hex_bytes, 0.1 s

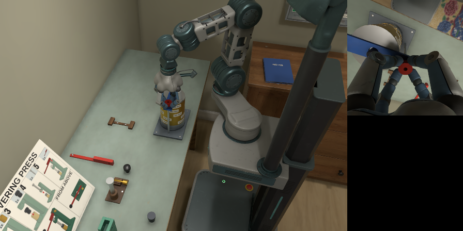R -17 871 896, 0 100 0, -60 0 -80, 22, tips 0 -19 157, 20 0 157, 0 22 157, -21 0 157. Base. Camera 1878, 0 73 69, 100 0 0

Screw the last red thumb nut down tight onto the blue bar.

8067FA80A805804AD0F568008008008008008008008037F4800800800800800800
